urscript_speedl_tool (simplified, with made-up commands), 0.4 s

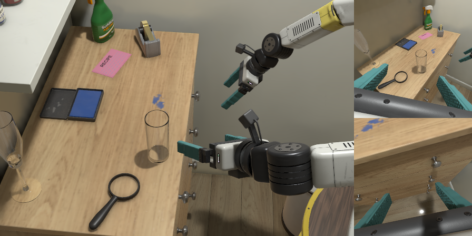R 165 1139 1215, -53 84 8, 15 0 99, 99. L 59 790 687, -49 54 68, 87 28 40, 110. Camera 1312, 0 72 70, 100 1 0

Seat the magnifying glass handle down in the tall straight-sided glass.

right: speedl(in_tool([-0.008, 0.026, -0.026, -0.01, 0.01, 0.00]), a=5)
right: rq_move(0)
left: speedl(in_tool([-0.046, -0.066, 0.243, -0.56, -0.66, 0.58]), a=5)
left: rq_move(0)
